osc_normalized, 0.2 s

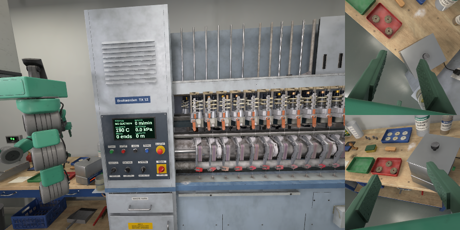R 406 108 1247, 81 34 -47, 39 -92 0, 80. L 530 172 1377, 37 21 -91, 50 -86 0, 52. Base. Camera -564 -884 1683, 99 8 -13, 7 -100 -4

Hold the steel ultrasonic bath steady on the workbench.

[0.000, 0.000, 0.000, 0.000, 0.000, 0.000, -0.54, 0.000, 0.000, 0.000, 0.000, 0.000, 0.000, 0.00, 0.111, 0.017, -0.133]
